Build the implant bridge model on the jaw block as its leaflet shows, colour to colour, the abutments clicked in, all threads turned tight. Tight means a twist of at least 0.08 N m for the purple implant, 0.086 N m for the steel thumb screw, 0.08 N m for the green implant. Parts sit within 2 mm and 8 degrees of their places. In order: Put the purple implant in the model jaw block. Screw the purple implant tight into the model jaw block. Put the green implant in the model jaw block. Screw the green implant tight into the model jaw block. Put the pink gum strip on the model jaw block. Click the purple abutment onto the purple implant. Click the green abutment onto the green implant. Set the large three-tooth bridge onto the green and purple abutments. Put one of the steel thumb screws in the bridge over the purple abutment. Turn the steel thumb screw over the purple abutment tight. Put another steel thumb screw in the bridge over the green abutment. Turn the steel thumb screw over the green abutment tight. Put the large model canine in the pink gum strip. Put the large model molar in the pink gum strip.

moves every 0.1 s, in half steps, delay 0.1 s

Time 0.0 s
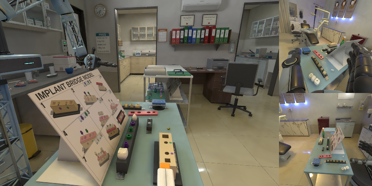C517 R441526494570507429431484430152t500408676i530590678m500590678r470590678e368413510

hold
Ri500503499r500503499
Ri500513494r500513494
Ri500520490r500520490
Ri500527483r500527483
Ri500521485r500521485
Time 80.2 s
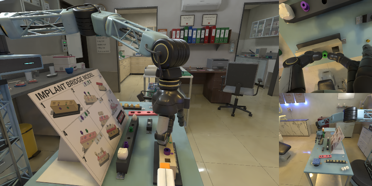C517 R522575359500600500549500587013t500479657i530616664m500515659r470615664e444470437

R500500500502572499500i500492505r500492505e500512506
R500500500502574499500i500492505r500492505
R499502498500574500500t500506498i500492505m500491496r500492505
R499502498500574500500i500492505r500492505e501512502
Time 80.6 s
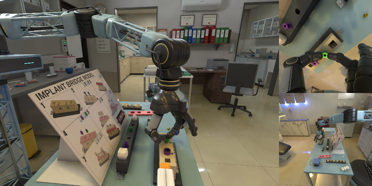C517 R522574359500600500587500548012t500480657i530606671m500515660r470605671e444472438

R499502498500572500500i500493504r500491504
R499502498500572500500e498512507
R499502498500574500500
R499502498500574500500e500510503
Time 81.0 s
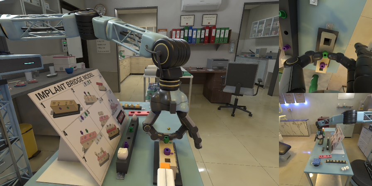C517 R522574359500600500600500495012t500480657i530599675m500516660r470595676e444474439

R499502498499574498500
R499502498499574498500e501510504
R497502500502572499500
R497502500502572499500e501510502
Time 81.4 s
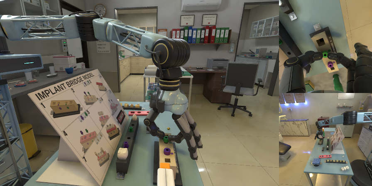C517 R522575359500600500582500443012t500481657i530599675m500516660r470595676e444476439

R497502500500568500500
R497502500500542500500
R500502500500516500500
hold
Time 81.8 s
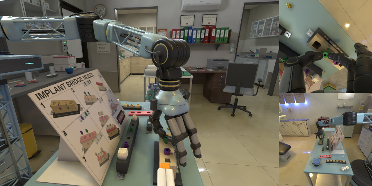C517 R522575359500600500554500416012t500481657i530599675m500516660r470595676e444477440

hold
R500500500500500500500
hold
hold
hold
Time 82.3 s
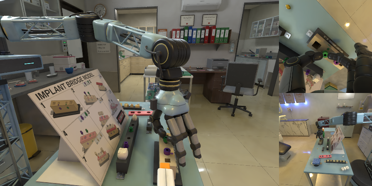C517 R522574359500600500553500415012t500481657i530599675m500516660r470595676e444477439

R500500500
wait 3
Ri500499500m500490495
R499502498500498500500t500502499m500495498
R497502500500494500500t500499500i500501500m500499500
R497502500500494500500i500501500m500501500
R498502501500494500500t500499500
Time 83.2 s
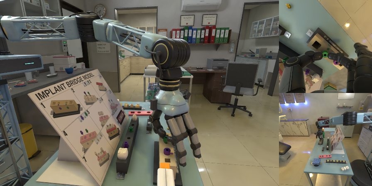C517 R522574359500600500555500416013t500480657i530598675m500516660r470595676e444477439

R500502500500488500500t500499500m500501500
R500502500500480500500t500498500i500501499m500501500r500502499
R500500500500458500500t500494501i500505497m500506500r500505498e500498500
R500500500500436500500t500493501i500515491r500515492
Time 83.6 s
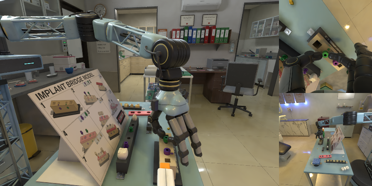C517 R522575359500600500562500422016t500479657i530599675m500518660r470595676e444477439

R500500500500426500500t500496500i500516490r500517490e500492497
R500500500500426500500t500499500i500515490m500501500r500516490
R500500500500426500500t500501500i500512491r500512491e500494497
R500498500500426500500i500508493r500510493
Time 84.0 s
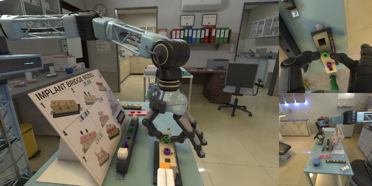C517 R522575359500600500593500463027t500474658i530615665m500523660r470613666e444475439

R498500501500426500500i500505495r500507494e498494501
R500500500500426500500i500504496r500505496
R500500500498424501500i500503497e500494497
R500498500498424501500i500503497
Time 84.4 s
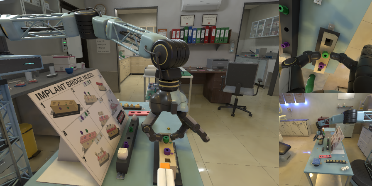C517 R522575359500600500598500518026t500474658i530620661m500523660r470623658e444473438

R498500501500426500500e500492497
R500500500500426500500i500503497
R500500500500426500500i500506494e500494497
R500498500500426500500
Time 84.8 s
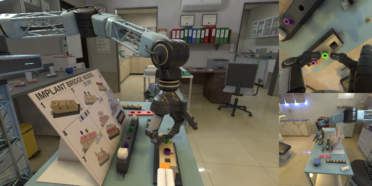C517 R522575359500600500573500568026t500475658i530618663m500523660r470625657e444471438

R498500501500426500500i500507494
R500500500500426500500e499488496
R497500500498426501500
R498500501498426501500e500490494
